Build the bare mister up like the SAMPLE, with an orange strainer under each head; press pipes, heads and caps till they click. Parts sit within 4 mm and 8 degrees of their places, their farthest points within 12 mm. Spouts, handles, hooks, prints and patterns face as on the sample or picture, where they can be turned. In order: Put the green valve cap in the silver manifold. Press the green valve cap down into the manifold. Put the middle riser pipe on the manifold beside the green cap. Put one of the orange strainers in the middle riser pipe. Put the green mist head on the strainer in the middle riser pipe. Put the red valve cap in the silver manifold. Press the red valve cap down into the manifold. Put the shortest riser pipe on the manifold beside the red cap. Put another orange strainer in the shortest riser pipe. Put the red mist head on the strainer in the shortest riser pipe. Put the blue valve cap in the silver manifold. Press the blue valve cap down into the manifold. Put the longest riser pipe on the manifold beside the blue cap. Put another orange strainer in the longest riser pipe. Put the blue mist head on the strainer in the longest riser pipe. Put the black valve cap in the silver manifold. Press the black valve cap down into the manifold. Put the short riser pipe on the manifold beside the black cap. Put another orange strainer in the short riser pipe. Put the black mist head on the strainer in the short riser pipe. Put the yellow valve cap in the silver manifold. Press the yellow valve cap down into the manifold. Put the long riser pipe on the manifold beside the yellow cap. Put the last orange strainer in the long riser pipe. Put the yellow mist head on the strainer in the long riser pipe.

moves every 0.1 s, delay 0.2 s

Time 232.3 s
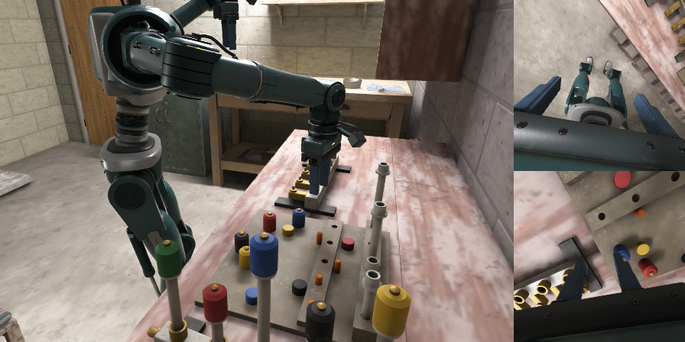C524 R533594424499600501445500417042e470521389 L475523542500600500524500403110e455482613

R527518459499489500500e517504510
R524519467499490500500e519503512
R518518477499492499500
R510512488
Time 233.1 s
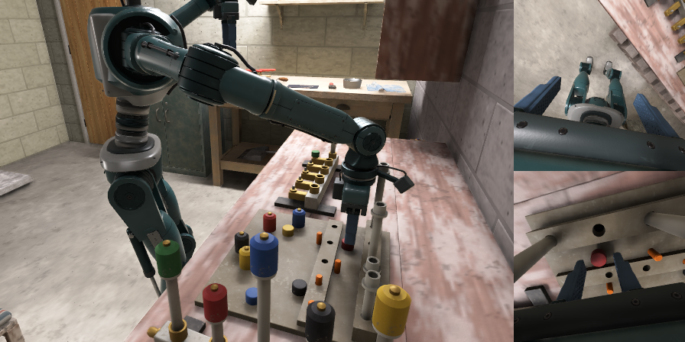C524 R546607400499600500466500406042e477524393 L475523542500600500524500403110e455482613

R498513503
R498517502501500500500
R499516501
R499510500
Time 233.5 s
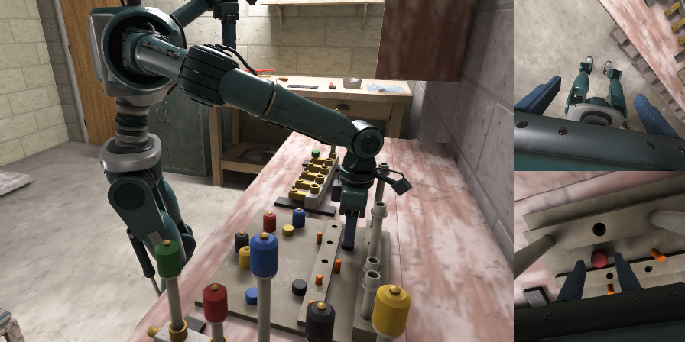C524 R545609400500600500466500406042e477525393 L475523542500600500524500403110e455482613

hold
R500500500
R500500500500500500460
R500500500500500500460
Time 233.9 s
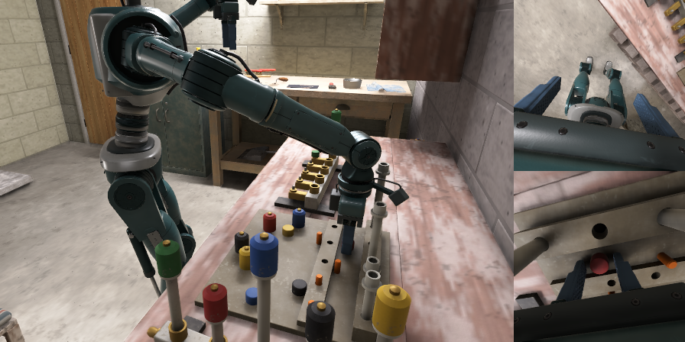C524 R545614401500600501466501406042e478527394 L475523542500600500524500403110e455482613

R500500500500500500460
R500500500500500500467
hold
hold
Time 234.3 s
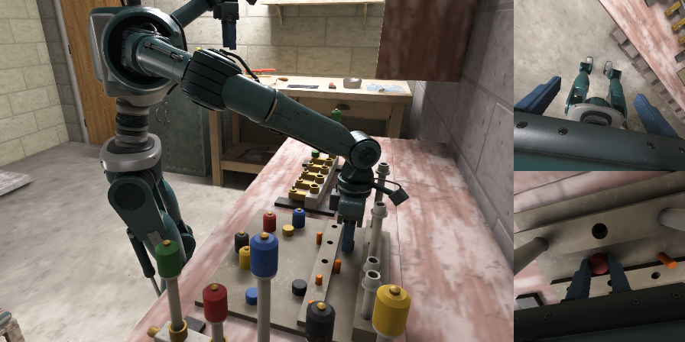C524 R545614401500600501466501406026e478527394 L475523542500600500524500403110e455482613

R500498500
R500485501500502500500
R499471503500504500500
R495462509500507500500
R490462517500508500500
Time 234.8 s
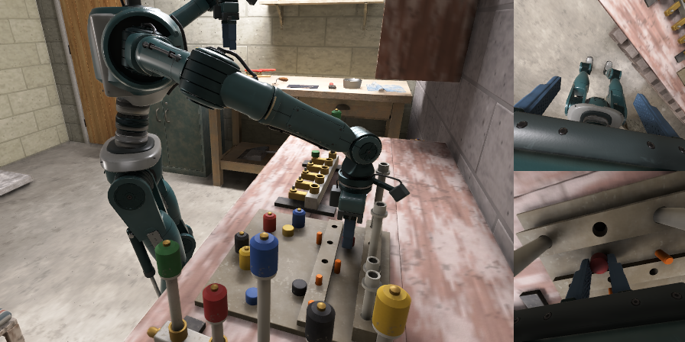C524 R545610401500600501464501407026e477526394 L475523542500600500524500403110e455482613

R485471528500509500500
R481483537500510501500
R482492546500511501500
R487496551501512500500
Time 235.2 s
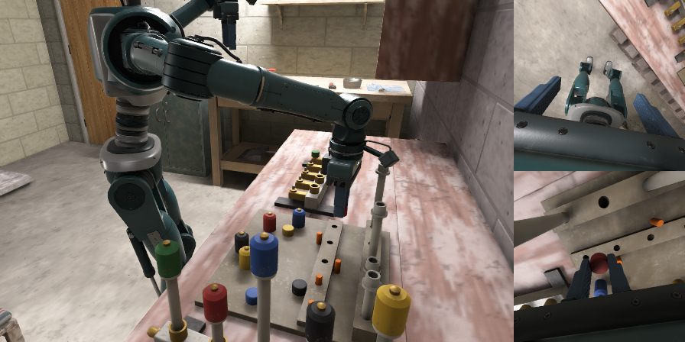C524 R540596409500600500453500412026e471522389 L475523542500600500524500403110e455482613

R492499555501512500500e515496508
R496499556501513501500
R499498556500513501500
R500499556500513501500
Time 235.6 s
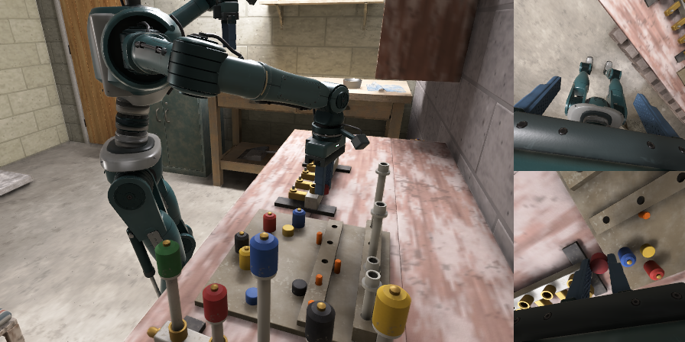C524 R535594431500600500439500421026e473521391 L475523541500600500524500403110e455482613

R502499556500513500500
R503498556501514500500
R504498555501513500500
R505498555500513500500
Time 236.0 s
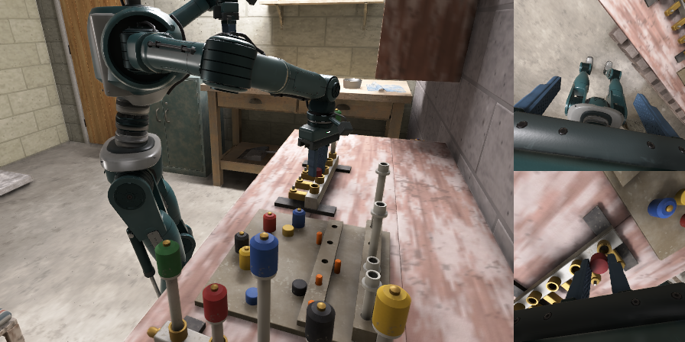C524 R536594454499600500425499434026e485521400 L475523542500600500524500403110e455482613

R505499556500513500500e528499538
R505499556500512500500e527499542
R505500555500511500500e524501544
R505502553500510500500e520505544
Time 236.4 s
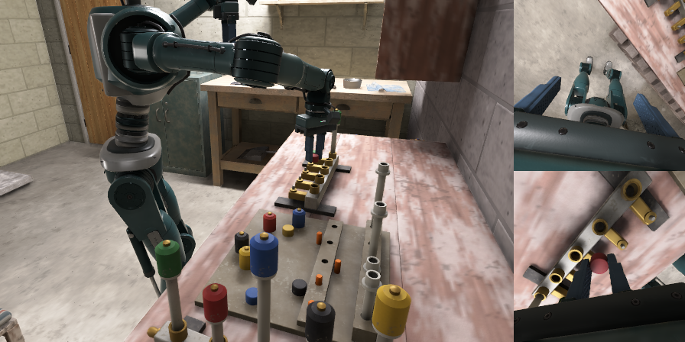C524 R538593477499600500414499449026e497522414 L475523542500600500524500403110e455482613

R504505544501508500500e515506538
R502510531501506500500e509506527
R501507515
R501502506500501499500
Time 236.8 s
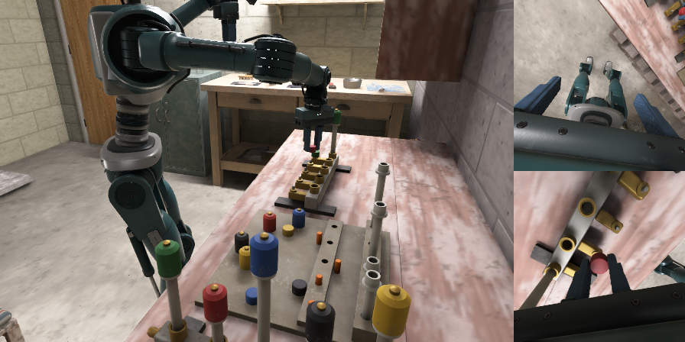C524 R540595497498600500408499461026e505523431 L475524542500600500524500403110e456482613

hold
hold
R500511499
R501521499499500499500
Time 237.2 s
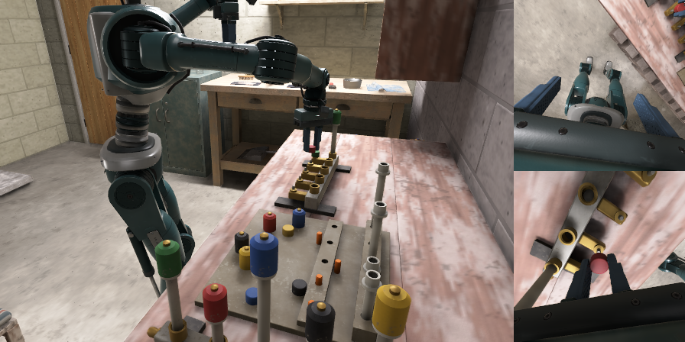C524 R540596500499600500407499462026e506524435 L475523542500600500524500403110e456482613

R500523500
R500518500
R499515499
R499513499
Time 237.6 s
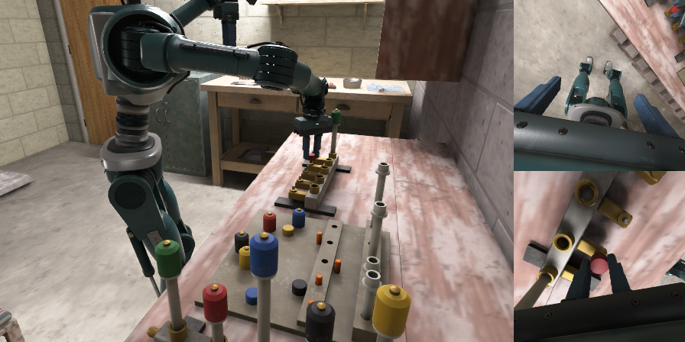C524 R540603500500600499407500462026e506527436 L475523542500600500524500403110e455482613

R498514498
R497519498
R497520497
hold
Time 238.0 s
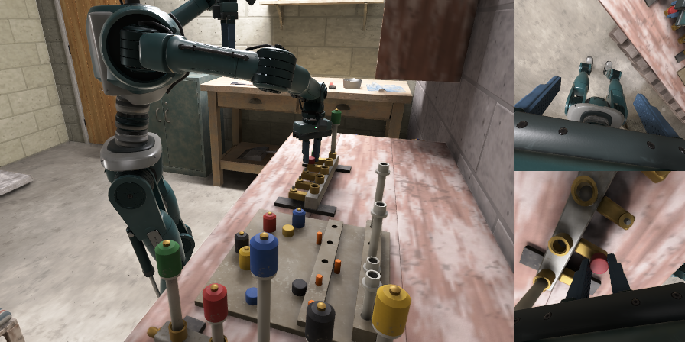C524 R540605500501600500407501463026e506528437 L474523541501600500524500403110e456482613

hold
hold
R499507499
R500502500499500501510
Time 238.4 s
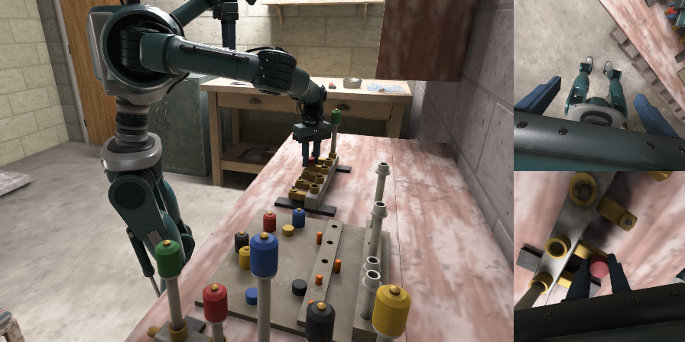C524 R540607500501600500407501462025e506529437 L475523542501600500524500403110e456482613

R500501500499500501508
R500500500500500500500
hold
R500497500
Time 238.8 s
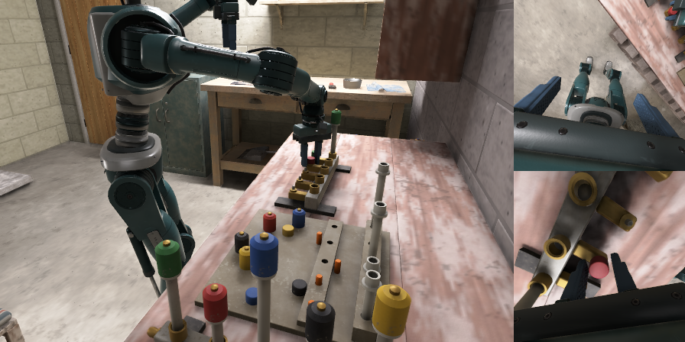C524 R540608500500600499407500462033e506529437 L475524542500600500524500403110e455482613

R501487500
R501476499
R501481499
R500493500
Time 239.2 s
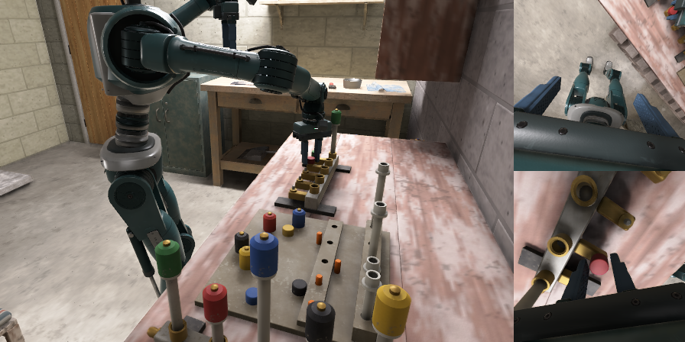C524 R540604500501600499407500462033e506528437 L475523542500600500524500403110e455482613

R500500500
R500500500500500500467
hold
hold
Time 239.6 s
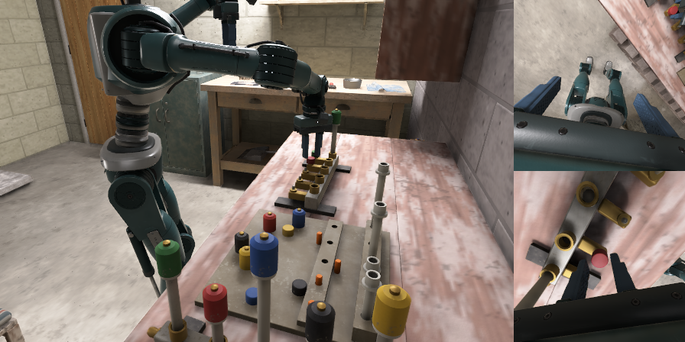C524 R540601500501600499407500462032e506526436 L475523542500600500524500403110e455482613

hold
hold
hold
R500501500
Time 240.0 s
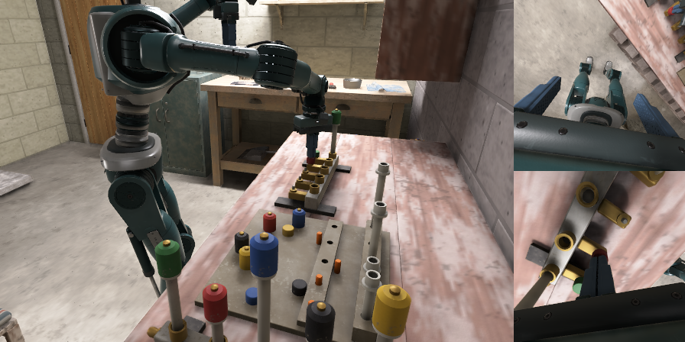C524 R540601499501600499407500462000e506526436 L475523542500600500524500403110e455482613

R500505500
R499510500
R498512499
R498516498
